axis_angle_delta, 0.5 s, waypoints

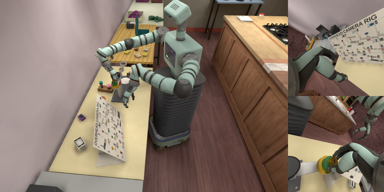R 533 11 1040, 0 1 -100, -41 91 1, 29, tips 13 19 105, 18 60 105, 4 61 105. L 476 297 1069, -5 5 -100, -77 -64 1, 59, tips 13 -3 105, 18 -75 105, 3 -75 106. Base. Camera 571 947 1762, -20 -68 -70, -96 29 -1

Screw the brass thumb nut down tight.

right position: -0.1 0.1 0.0; rotation: -0.07 -0.04 -1.00 6.9; gripper: 0.9; thumb: 0.0 0.4 -0.1; index: 0.0 -0.6 -0.1; middle: 0.0 -0.5 -0.1
left position: 0.0 0.1 0.0; gripper: 6.0; thumb: 0.0 0.0 0.0; index: 0.0 0.0 0.0; middle: 0.0 0.0 0.0
base: 0.0 0.0 0.0
